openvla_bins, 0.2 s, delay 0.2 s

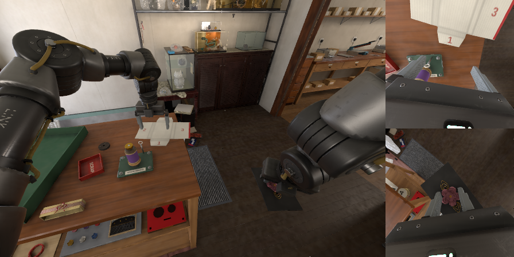R 247 159 436, 19 48 86, 91 25 -34, 40. L -176 -11 677, 1 79 61, 100 0 -1, 110. Base. Camera 553, 0 -79 -62

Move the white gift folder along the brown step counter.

128 128 128 128 128 128 83 127 144 142 128 128 128 255 128 128 128
